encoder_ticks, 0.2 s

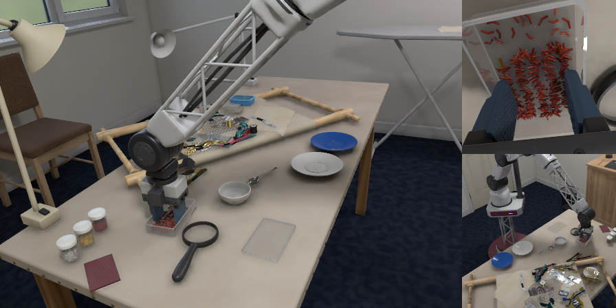R joints -48 36 20 77 0 47 85, 691 735 22, 0 0 -100, -60 -80 0, 49. Camera -68 787 540, 86 -25 -44, -31 -95 -7
1506,2460,2277,2924,2047,2580,3011,49

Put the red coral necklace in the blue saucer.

1506,2464,2279,2923,2046,2575,3012,46
